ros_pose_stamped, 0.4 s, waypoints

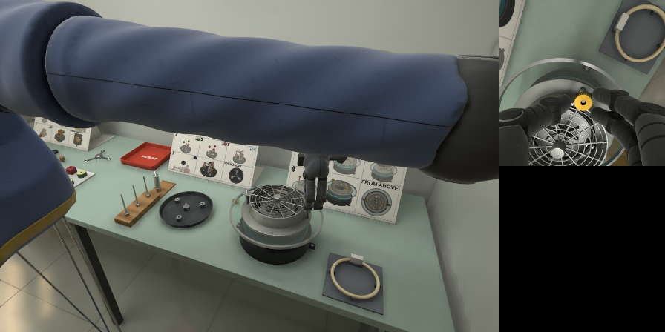R 538 -622 192, 0 0 -100, -93 -37 0, 27, tips 0 -26 177, 15 24 178, -15 24 178. Base. Camera -155 -699 725, 79 31 -53, 37 -93 0
pose: {position: {x: 0.5381, y: -0.6222, z: 0.1921}, orientation: {x: -0.828, y: 0.561, z: -0.001, w: 0.000}}
gripper: {position: 0.0268}
thumb: {thumb_x: 0.0000, thumb_y: -0.0257, thumb_z: 0.1769}
index: {index_x: 0.0152, index_y: 0.0235, index_z: 0.1776}
middle: {middle_x: -0.0152, middle_y: 0.0236, middle_z: 0.1783}
base: {forward: 0.0000, left: 0.0000, turn_left: 0.000}

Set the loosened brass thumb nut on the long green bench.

pose: {position: {x: 0.5388, y: -0.6230, z: 0.1916}, orientation: {x: -0.548, y: 0.837, z: 0.001, w: 0.001}}
gripper: {position: 0.0267}
thumb: {thumb_x: 0.0000, thumb_y: -0.0254, thumb_z: 0.1771}
index: {index_x: 0.0152, index_y: 0.0237, index_z: 0.1776}
middle: {middle_x: -0.0152, middle_y: 0.0232, middle_z: 0.1783}
